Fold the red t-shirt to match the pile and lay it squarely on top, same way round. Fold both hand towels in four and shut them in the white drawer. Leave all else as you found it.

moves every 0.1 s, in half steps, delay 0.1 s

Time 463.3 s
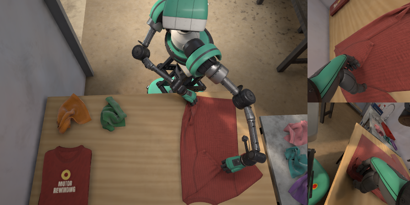C566 R558840402500600500598500478026t515528624i521569625m504569625r487566622l473568609e477797466 L610822296525597506594474521057t515489625i521417625m503417625r488417622l472415609e624780377

Rt500501500i500498500m500499500r500499500l500499500
Rt500505499i500496499m500499500r500498500l500498500
Rt500497501i500499500r500501500l500499500
Rt500499500r500498500l500498500
Rt500506499i500496500m500498500
Rt500498501i500500501m500500501r500500499l500501500
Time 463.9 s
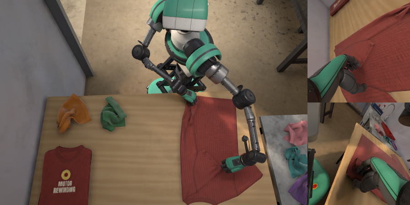C566 R558840402500600500598500478021t515531624i521566625m504567625r487564622l472565609e477797466 L610822296525597506594474521057t515489625i521417625m503417625r488417622l472415609e624780377

R500504500t500505499i500497499m500499500r500499500l500499500
Rt500498501i500498500m500499500
R500502500t499500500m500499500r500497500l500497500
R498502500t500506498i500495499m500499500
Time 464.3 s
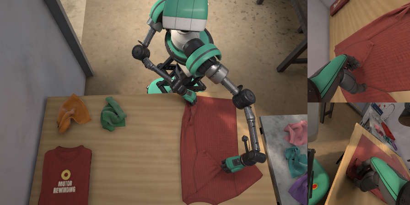C566 R558840402500600500598500478017t515533624i521564625m504565625r487562622l472564609e477797466 L610822296525597506594474521057t515489625i521417625m503417625r488417622l472415609e624780377

Rt501515495i500491497m500496499r500498500l500498500
Rt502516494i500491497m500496499
Rr500499500
Rt501507498m500498500l500499500
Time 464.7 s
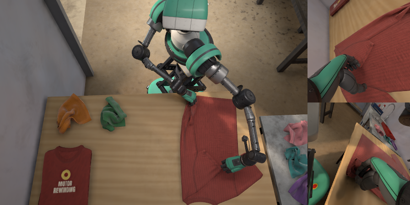C566 R558840402500600500598500478000t516545620i521559624m504561624r487560622l472561609e477797466 L610822296525597506594474521057t515489625i521417625m503417625r488417622l472415609e624780377

Ri499495499r500499500
R500502500t501507498i499494499m500498500r500498500l500499500
Rt501507497i500493498m500497499l500498500
Rt501508497i500493498r500498500
Rt501509497i500493498l500498500
hold
Ri499492498m500498500r500498500
Rt501509496l500499500
Rt501510496i499491497m500498500
Rm500498500r500499500l500499500
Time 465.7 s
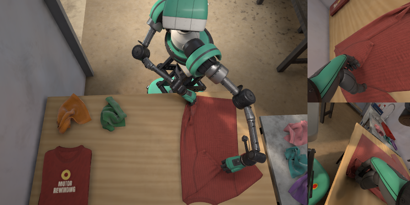C566 R558840402500600500598500478000t516545622i521558625m504557624r487555622l473557609e477797466 L610822296525597506594474521057t515489625i521417625m503417625r488417622l472415609e624780377

Rr500499500
Rt502511496i500491497m500498499l501499500
Rr500499500
Rm500498499
R498502500t501511495m500497499l500499500
R494498501r500499500
R488494501
R475492499i499490496
R465494499
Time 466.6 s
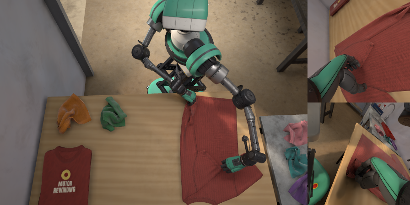C566 R555839402500600500598500479000t516545621i521558625m504556624r487554622l473556609e476796467 L610822296525597506594474521057t515489625i521417625m503417625r488417622l472415609e624780377

R459496500
R459498500i500490497
R461498500
R461500500
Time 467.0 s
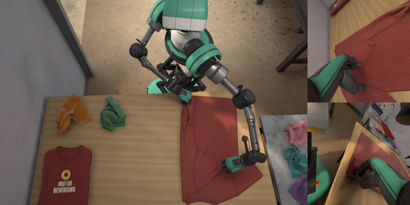C566 R548839402500600500598500478000t515545621i521558625m504556624r487554622l473556609e472796470 L610822296525597506594474521057t515489625i521417625m503417625r488417622l472415609e624780377

R461500498t502511496
R459500498r500499500
R459500500i499490496l500499500
R461500500t502511495i499489496m500497499
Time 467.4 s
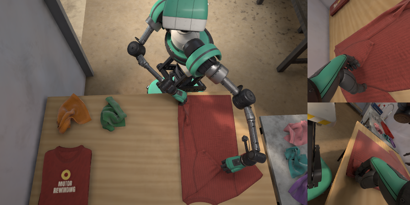C566 R539839402500600500598500478000t515546622i521558625m504556624r487554622l473556609e469795473 L610822296525597506594474521057t515489625i521417625m503417625r488417622l472415609e624780377

R467498501
R476498501
R488500501
hold
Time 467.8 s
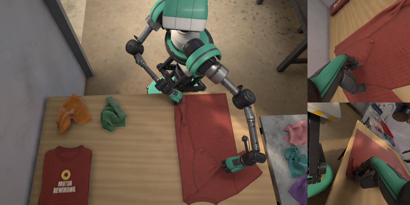C566 R534839402500600500598500478000t515546622i521558625m504556624r487554622l472555609e467795475 L610822296525597506594474521057t515489625i521417625m503417625r488417622l472415609e624780377

hold
R500500500
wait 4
Rt501508497i499491497m501498500
R498500500t501507498i499492498m501499500
Rt501502499i499494498m501500500r500501500l500502500
R498498500500498498500t500495501i500498499m500502500r500504500l500505500
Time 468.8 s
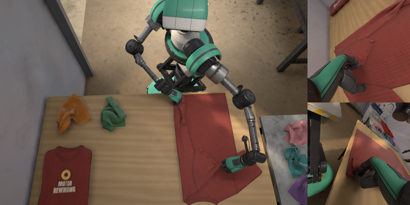C566 R534839402500600500598500478000t515545622i521558626m504556624r487553622l472555609e467795475 L610822296525597506594474521057t515489625i521417625m503417625r488417622l472415609e624780377

Rt500484502i500507500m500508501r501507499l500508500
R498496500t500490502i500503500m499503501r500505500l500505500
Rt500489501i500507500m500506500r500509500l500508500
Rt500492500i500506500m500506500r500509500l500508500
